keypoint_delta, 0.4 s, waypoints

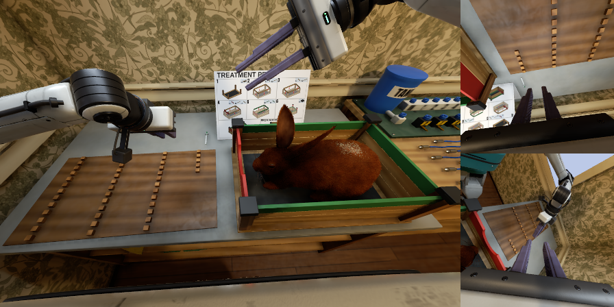R 35 145 336, -82 57 -4, -53 -71 46, 30. L -199 333 362, -3 82 58, -100 0 -5, 24. Base. Head -3 50. Camera 1340, 0 76 64, 100 0 0

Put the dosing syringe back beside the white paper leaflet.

done
